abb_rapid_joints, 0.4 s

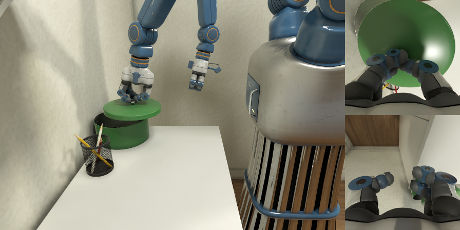R joints -13 51 -24 134 -28 -21 -66, 379 -150 135, 26 17 -95, -2 98 17, 30, tips 0 -27 108, 15 26 110, -16 26 110. L joints -12 65 -5 82 -37 30 40, 588 58 159, 22 0 -98, -98 0 -22, 0, tips 0 5 108, 18 -1 107, -17 -21 112. Torso joints 328. Camera 386 840 424, 9 -92 -39, -100 -8 -4
T_ROB_R: MoveAbsJ [-12.9,50.9,-24.5,134.3,-27.8,-20.6,-65.5], vmax, fine, tool0;
T_ROB_R: g_MoveTo 29.6;
T_ROB_R: Set_thumb [0.0,-26.6,107.7];
T_ROB_R: Set_index [15.0,25.6,109.6];
T_ROB_R: Set_middle [-15.6,25.5,109.6];
T_ROB_L: MoveAbsJ [-11.9,64.6,-4.8,81.8,-37.4,29.6,40.0], vmax, fine, tool0;
T_ROB_L: g_MoveTo 0.0;
T_ROB_L: Set_thumb [0.0,5.1,107.8];
T_ROB_L: Set_index [17.6,-0.5,107.5];
T_ROB_L: Set_middle [-16.7,-21.2,111.7];
Set_torso [328.2];

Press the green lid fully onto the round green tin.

T_ROB_R: g_MoveTo 29.8;
T_ROB_R: Set_thumb [0.0,-25.9,107.9];
T_ROB_R: Set_index [15.1,25.7,110.0];
T_ROB_R: Set_middle [-15.6,24.8,109.8];
T_ROB_L: MoveAbsJ [-10.5,73.0,-0.7,63.6,-34.7,39.0,34.3], vmax, fine, tool0;
T_ROB_L: Set_thumb [-2.0,-0.9,102.9];
T_ROB_L: Set_index [15.3,5.5,101.8];
T_ROB_L: Set_middle [-9.7,-3.2,96.7];
